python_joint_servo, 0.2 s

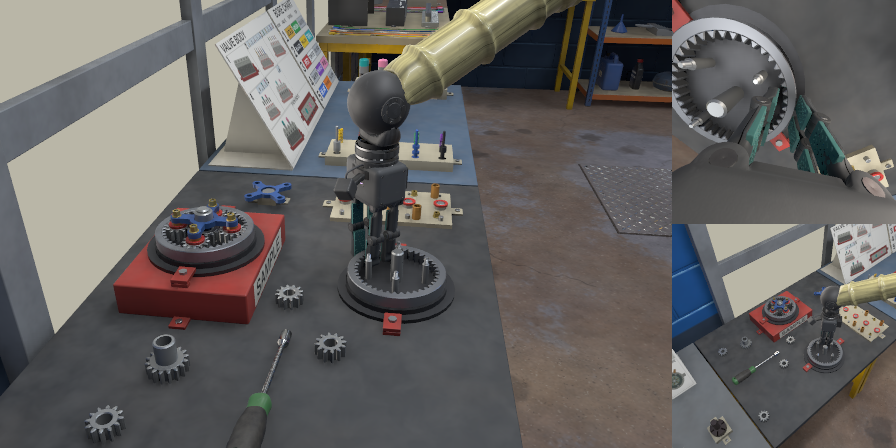R joints 132 47 37 112 -69 -63 -7, 691 -292 39, 0 0 -100, 81 -58 0, 25. Torso joints 560. Base. Camera 456 475 509, 32 -82 -47, -93 -36 0
arm.servo_j([2.303, 0.816, 0.645, 1.948, -1.213, -1.100, -0.128])
arm.gripper.move(0.025)
torso.move(0.560)
base.move(0.000, 0.000, 0.000)

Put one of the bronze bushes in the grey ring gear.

arm.servo_j([2.343, 0.831, 0.660, 1.939, -1.181, -1.151, -0.137])
torso.move(0.562)
